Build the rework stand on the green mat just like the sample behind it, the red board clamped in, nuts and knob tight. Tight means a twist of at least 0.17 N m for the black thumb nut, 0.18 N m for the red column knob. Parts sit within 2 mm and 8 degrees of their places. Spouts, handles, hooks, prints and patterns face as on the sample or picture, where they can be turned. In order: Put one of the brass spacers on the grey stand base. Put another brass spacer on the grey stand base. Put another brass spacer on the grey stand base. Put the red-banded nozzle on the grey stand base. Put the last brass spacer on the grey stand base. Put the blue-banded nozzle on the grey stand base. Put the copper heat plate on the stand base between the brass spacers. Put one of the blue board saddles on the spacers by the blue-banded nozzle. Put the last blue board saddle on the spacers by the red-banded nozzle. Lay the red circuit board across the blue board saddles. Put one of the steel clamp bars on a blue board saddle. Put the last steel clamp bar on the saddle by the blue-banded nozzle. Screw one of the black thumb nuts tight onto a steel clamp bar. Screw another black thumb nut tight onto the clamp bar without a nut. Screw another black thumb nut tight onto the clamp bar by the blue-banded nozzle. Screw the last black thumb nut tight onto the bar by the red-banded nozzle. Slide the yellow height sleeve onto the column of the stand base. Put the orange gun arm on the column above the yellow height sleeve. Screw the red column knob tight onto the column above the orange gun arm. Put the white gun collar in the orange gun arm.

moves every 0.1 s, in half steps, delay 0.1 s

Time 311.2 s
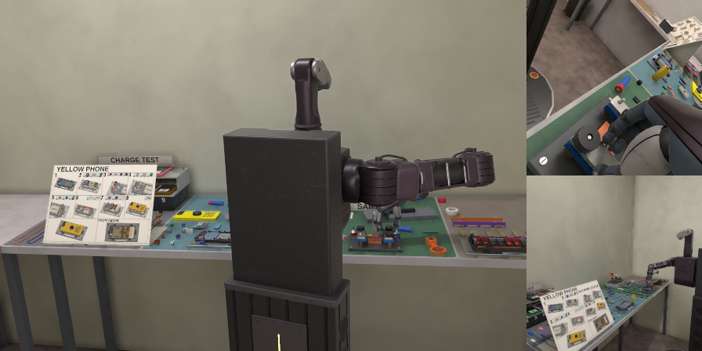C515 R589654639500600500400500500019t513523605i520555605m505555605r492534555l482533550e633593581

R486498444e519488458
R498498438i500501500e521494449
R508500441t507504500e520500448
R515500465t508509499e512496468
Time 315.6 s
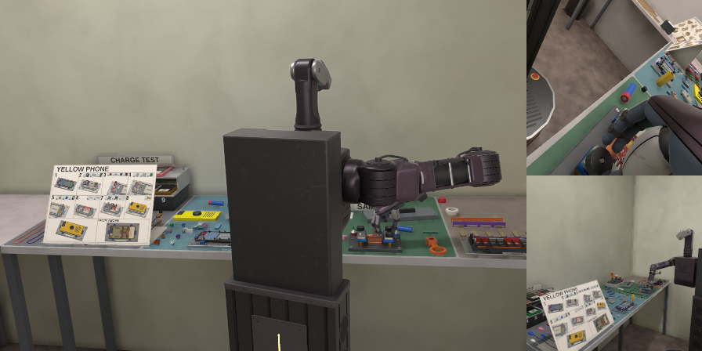C515 R589654631500600501400500501026t505516605i520555605m505556605r492534555l482533550e636591575

R515498465t510508499
R522500504t503503499e500496500
R518500536t500501500
R510500556t498499500
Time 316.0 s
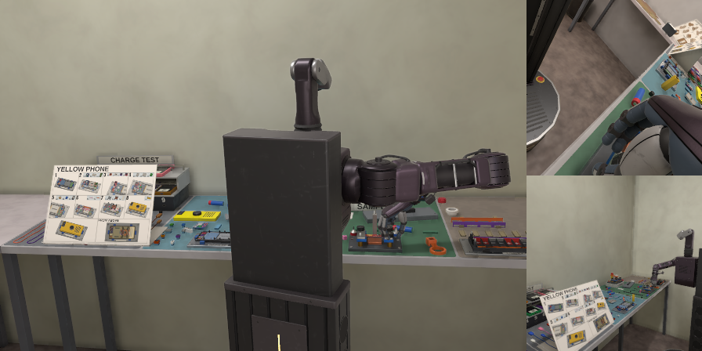C515 R592654628500600500400500500020t514524604i520555605m507558605r492534555l482533550e637591573

R501500568
R490500560m498491498
R482500537m499494499
R474500498i499496499m500499500
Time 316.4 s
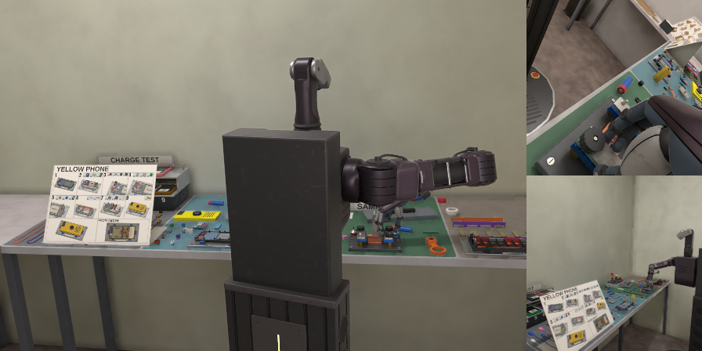C515 R591654640500600500400500501020t512523604i520556606m505555605r492534555l482533550e633592582

R476498465
R486498441i499500500e519490458
R498498438i500501500e520488452
R509500443t508504500
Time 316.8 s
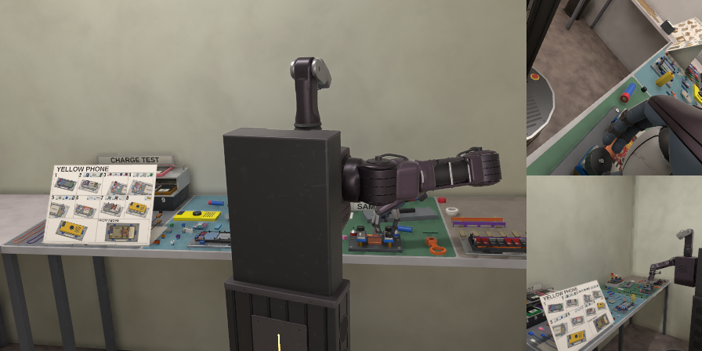C515 R589654631500600501400500501026t506516604i520555605m505555605r492534555l482533550e636591575

R515500465t509508500
R521500502t503503500
R519500535t500501500
R510500556
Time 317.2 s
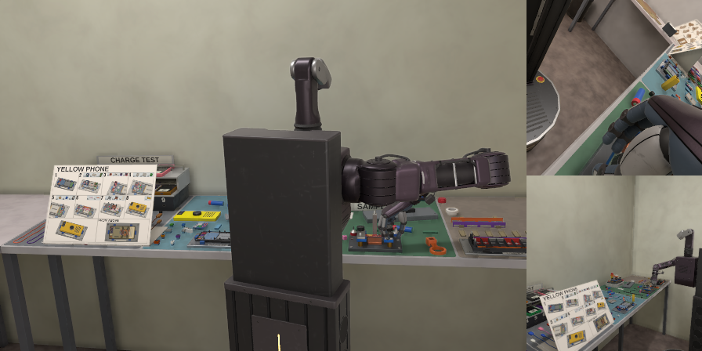C515 R592654629500600500400500500021t514523604i520556605m506559606r492534555l482533550e637591573

R499498566
R489502561m498490497
R486502543i498493499
R490500517m500499500
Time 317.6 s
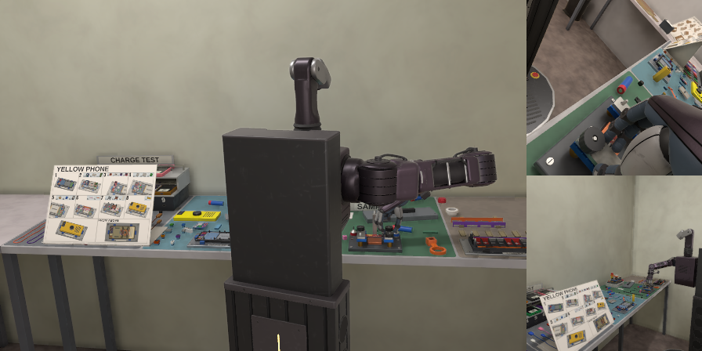C515 R591654640500600500400500501019t513523604i520556605m505555605r492534555l482533550e633593582

hold
Rm500501501
hold
R499498498t499495500i500505500m500505500
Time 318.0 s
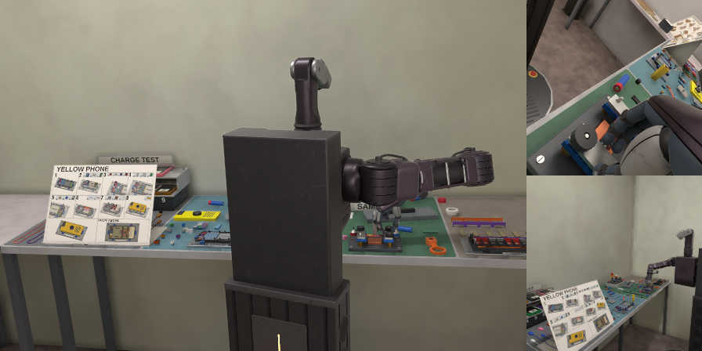C515 R590654640500600500400500501019t513524604i520555605m505555605r492534555l482533550e633593582

R498498494
R496498488e504494492
R495500479e506492488
R496500473
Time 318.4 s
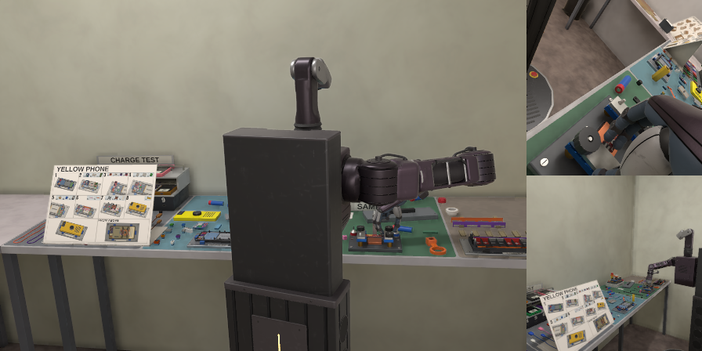C515 R590654638500600501400500501028t512519604i520560605m505560605r492534555l482533550e633592581

R498500470
R497500475
hold
R497500495
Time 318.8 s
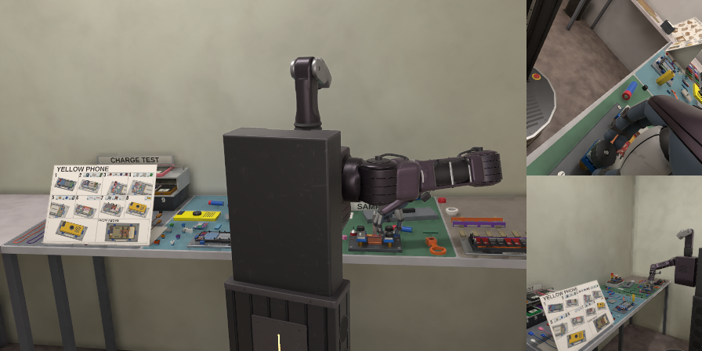C515 R590654633500600501400500501029t512519604i520560605m505560605r492534555l482533550e635591577

hold
hold
Rt500505500i500495500m500495500
R498498501
Rt500505500i500495500m500495500
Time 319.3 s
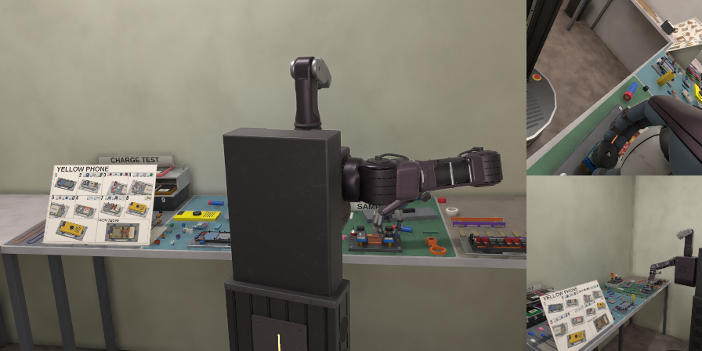C515 R590654633500600500400500501022t512522604i520557605m505557605r492534555l482533550e635591577

Rt500504500i500495500m500496500
Rt500503499i500498499m500498499
Rt501510497i499495498m500496498r500500498l500500498
Rt502517495i498492498m499493497l501500498
Rt502517495i498491498r500500497
Rt502517494i499490497m500492497l501500498
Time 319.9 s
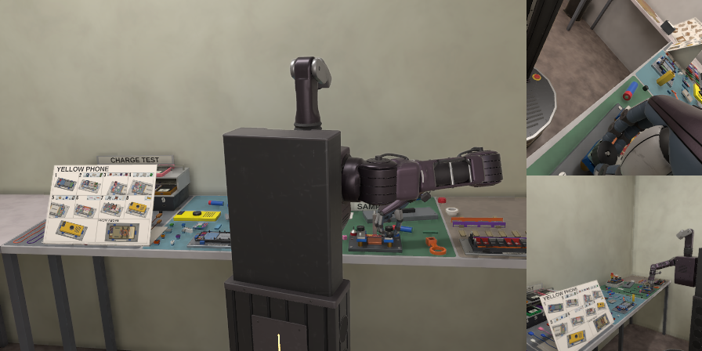C515 R590654633500600500400500501017t512524604i520555606m505553605r492534553l483533548e635591577

Rt501514496i499491497m500494498r500500498
R497498499500502500500t501511497i499492498m500496499r500500498l500500498
R496498498500506500500r500500498l500500498
R497498499500510500500r500500498
R499498498500514500500t501512496i499493498r500500498l500500498
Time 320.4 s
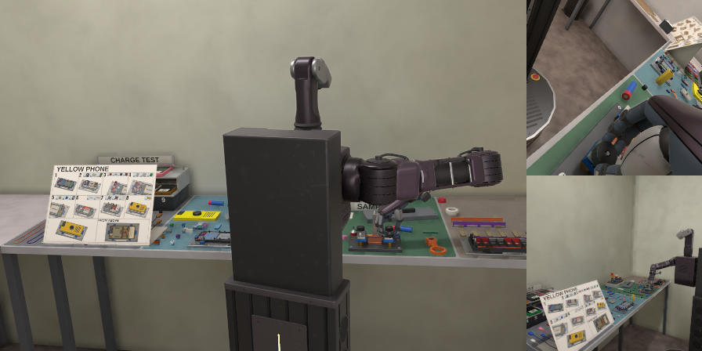C515 R590654633500600500400500504017t512524604i520555605m505553605r492534551l482533546e636591576

R499500498500518500500
R497500499500518500500
R497498499500516500500t503512497r500501498l500501499
hold
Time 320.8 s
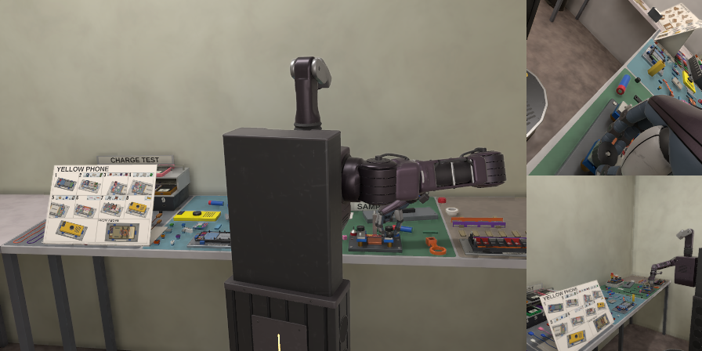C515 R590654633500600500401499516017t510524604i520554605m505553605r492534549l482533544e637591573

hold
R497498499500516500500t505514496i498492498m500495498r499501499l500501499
R499498498500532500500t506516495m500494497e508486480
R499498498500538500500t506518494i498491497m500493497
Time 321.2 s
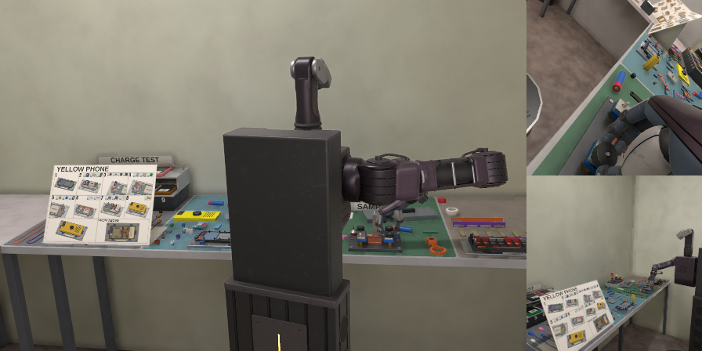C515 R590654633499600500403499525017t510524604i520554605m505553605r492535547l482535543e637590571

R499498498500538500500r500501500
R498500501501538497500t509517495
R500500500501538497500i498491497
R500498500500540500500
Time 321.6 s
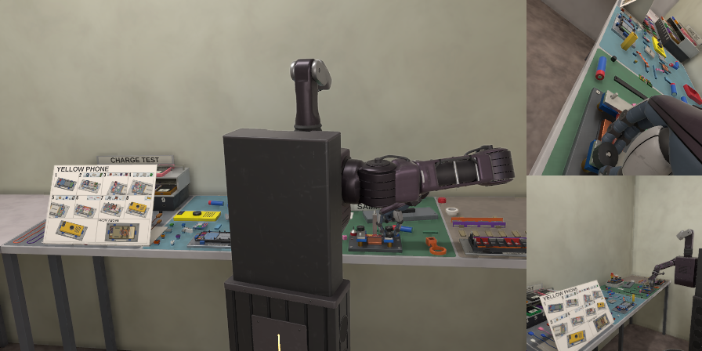C515 R590654633500600500414500550017t509525604i521554605m505554605r492536547l482535543e639587567

R501500502500538500500
R501500502500524500500
Rt510517495i498490497
hold
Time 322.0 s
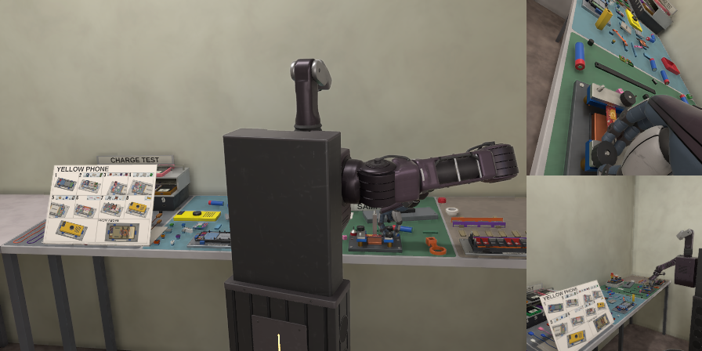C515 R591654633500600500426500567015t509525604i521555605m505552605r492536547l482535543e639585565

hold
R496498498500516500500t510515495m500495498
R495498496500532500500
R495498496500538500500e499490496
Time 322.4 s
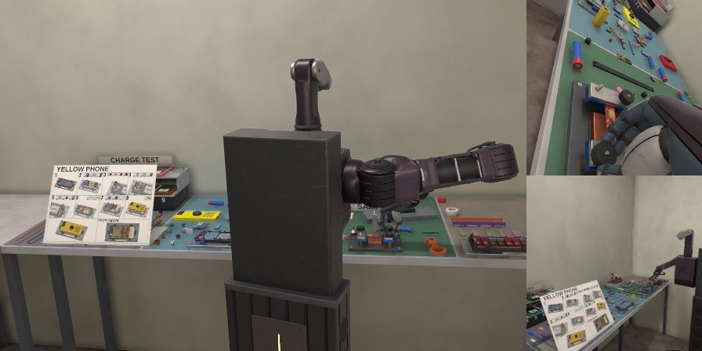C515 R591654633500600500431500573015t510525604i521555605m505553605r492536547l482535543e639584565

R496500498500538500500
R496500498500540500500
R496498498500538500500
R497498499500524500500t512515496
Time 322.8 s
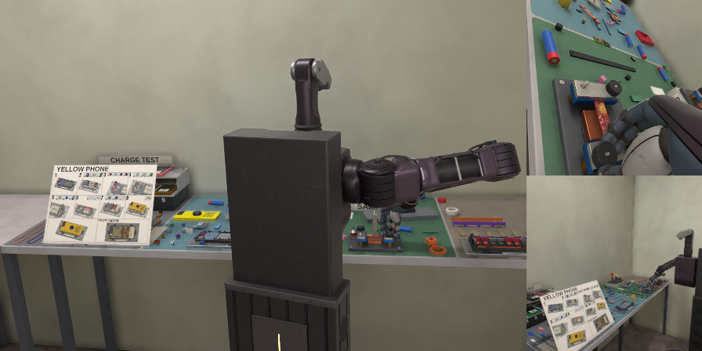C515 R591654633500600500453500588016t508525604i521554605m505553605r492536547l482535543e640586563

Ri497490497
hold
Rt512514496m500496499
Rt509510497i499492498m500498499
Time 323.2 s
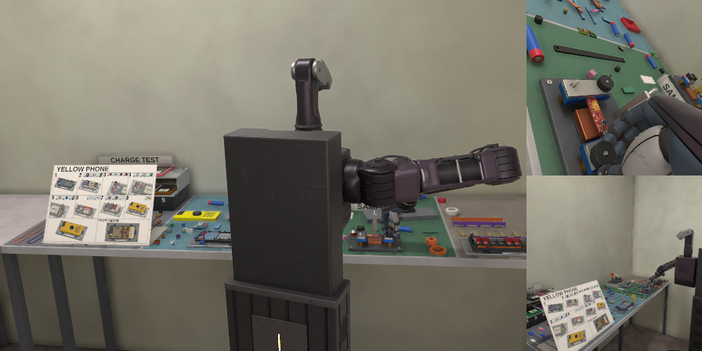C515 R591654633500600500460500592015t509525604i520555605m505551604r492536547l482535543e640586563

Rt503503499i500497499m500499499
Rt500499500i500501500m500501500
Rt500497500i500503500m500503500
Rt501495500i500505500m500505500
Rt504494500i500505500m500507500r500500501l500499503
Ri500502500m500506501r500498505
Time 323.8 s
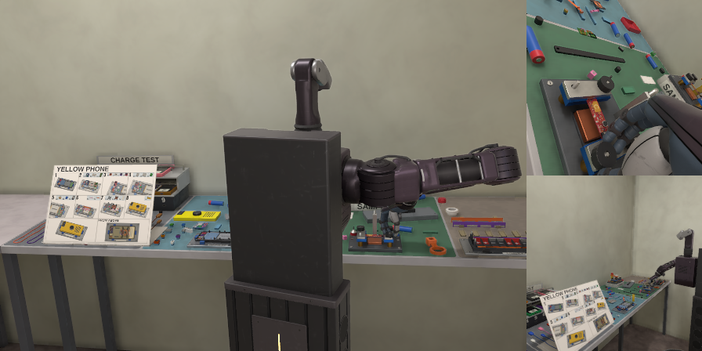C515 R590654633500600500460500592024t508521604i520559605m505556604r492536547l482535543e640586563

Rt503499501m500503501r500499504l501498505
Rr500498504l500500503
Rr500498503l500500502
Rr500499503l500500501
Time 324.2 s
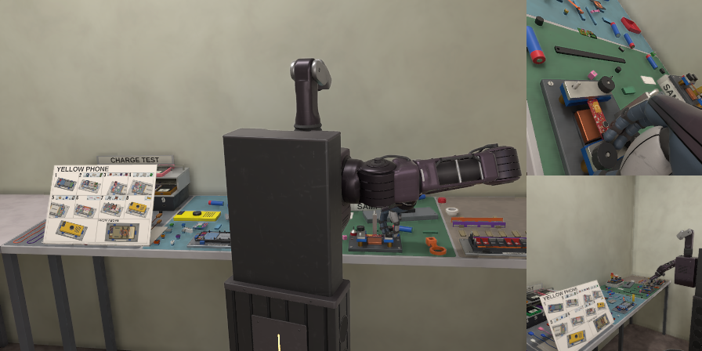C515 R591654633500600500460500592029t512518605i520560605m505560605r492534552l482534548e640586563

Rl500500501
hold
Rr500501501l500500501
hold
Rl501499501
hold
R497500499500498500500
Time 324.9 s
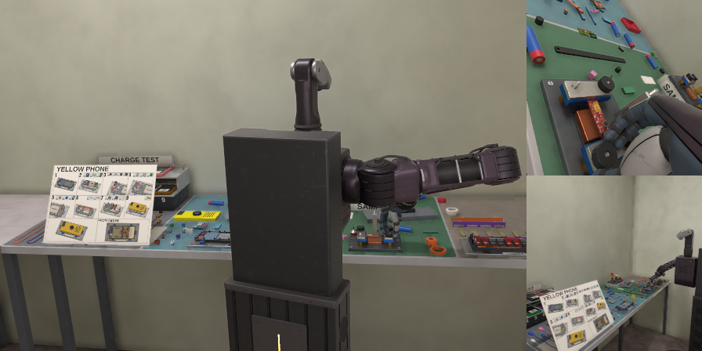C515 R591654633500600500460500592028t512519605i520560605m505560605r492534555l482533550e640586563

R497500499500482500500
R497500499499466498500
R497500502500462500500
R497500502500462500500e498494508
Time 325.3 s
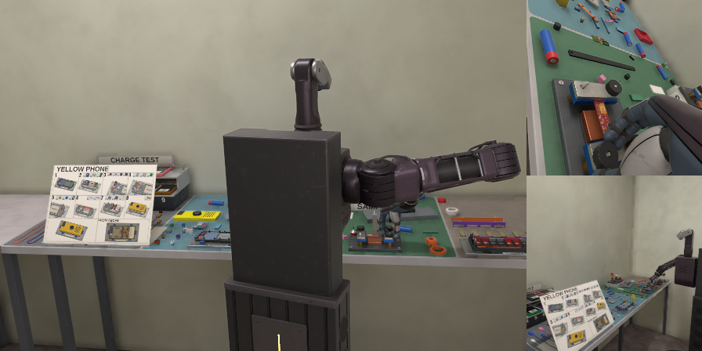C515 R590654633500600500443500582028t512519605i520560605m505560605r492534555l482533550e639583565

R498498501500456500500
R499500498500446500500
R497500499500442500500
R496498501502440499500
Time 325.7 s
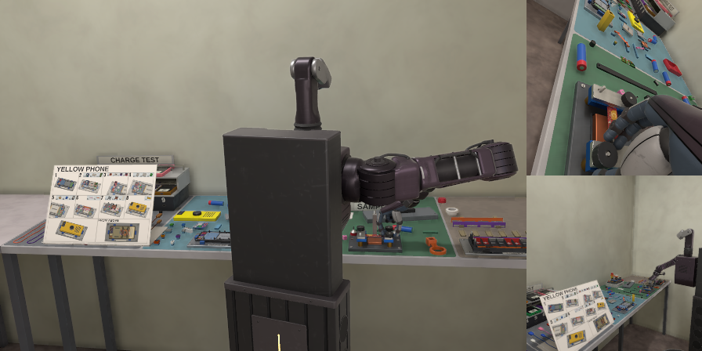C515 R591654633500600500418500557028t512519605i520560605m505560605r492534555l482533550e639586567

R497498499502440499500
R497498499500440500500
R497500499500440500500
R497500499500444500500
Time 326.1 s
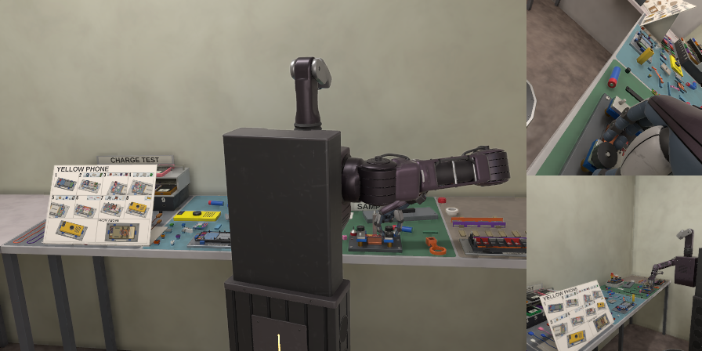C515 R590654633500600500401500516028t512519605i520560605m505560605r492534555l482533550e637590574

R497500499500466500500
R497498499500488500500
hold
hold
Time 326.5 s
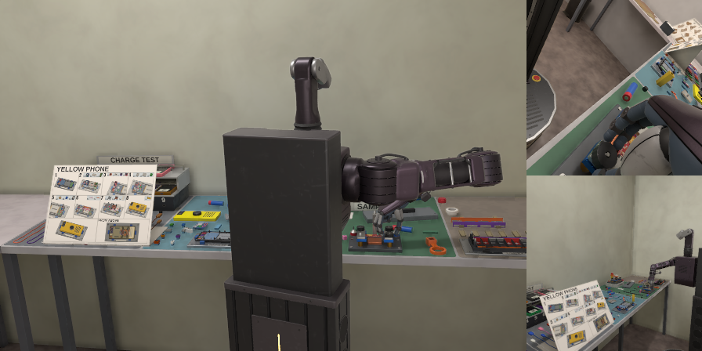C515 R590654633499600500400499501028t512519605i520560605m505560605r492534555l482533550e635591577

R498500501t501506500i500495500m500495500
R498502501501500497500
Rt500506500i500494500m500495500
Rt500503499i499498499m500499499
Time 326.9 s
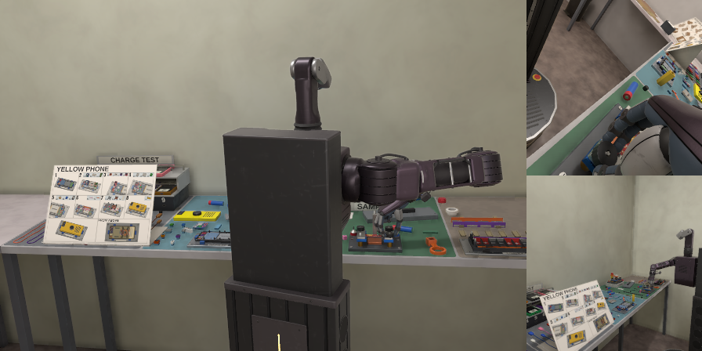C515 R590654633500600500400500501020t513523605i520556606m505555605r492534555l482533550e635591577

R499500498500504500500t501510497i499495498m500497498r500500499l500500499
R499500498500508500500t502516494i499492497m500494497r500500497l500500498e502492496
R497498499500514500500t502517494i499491497m500493497l501500498
R497498499500518500500t502517495i499490498l501500498
